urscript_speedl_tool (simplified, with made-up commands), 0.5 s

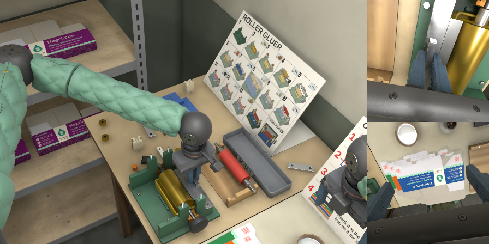R 335 800 475, 0 100 0, 49 0 -87, 110. L 41 1029 754, 0 100 0, -87 0 -49, 10. Base. Camera 1103, 1 73 69, 100 -1 0

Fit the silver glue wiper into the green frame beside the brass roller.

right: speedl(in_tool([0.000, 0.000, 0.000, 0.00, 0.00, 0.00]), a=5)
right: rq_move(0)
left: speedl(in_tool([0.000, 0.000, 0.003, 0.00, 0.00, 0.01]), a=5)
left: rq_move(207)
set_base([0.000, 0.000, 0.000])
